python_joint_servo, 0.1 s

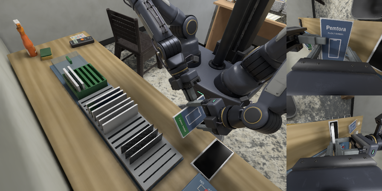R joints 8 48 52 116 -44 21 68, 357 126 966, 0 71 -71, 0 71 71, 6. L joints -3 24 -23 116 40 59 -46, 383 159 946, 0 -72 -70, 0 70 -72, 86. Torso joints 508. Base. Camera 777 316 1449, -45 -52 -73, -77 64 2
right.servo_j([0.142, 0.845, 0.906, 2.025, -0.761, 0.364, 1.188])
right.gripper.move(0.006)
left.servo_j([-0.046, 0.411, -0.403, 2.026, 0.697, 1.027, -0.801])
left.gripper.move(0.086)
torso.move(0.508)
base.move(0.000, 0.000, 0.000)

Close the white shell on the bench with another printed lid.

right.servo_j([0.140, 0.846, 0.907, 2.023, -0.760, 0.366, 1.189])
right.gripper.move(0.019)
left.gripper.move(0.077)
